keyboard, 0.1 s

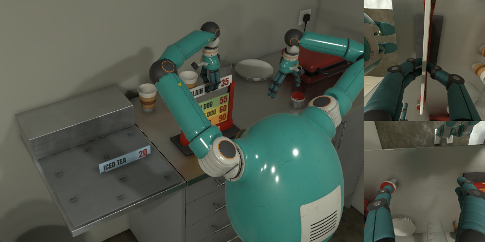R 438 1013 1585, 0 100 0, -85 0 -53, 126, tips 0 -75 146, 12 74 147, -12 74 147. L 112 945 1486, 3 100 -6, -53 6 85, 0, tips 0 10 145, 12 -7 147, -12 -7 146. Base. Camera 1199, 0 60 80, 100 0 0

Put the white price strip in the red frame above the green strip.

L> f3
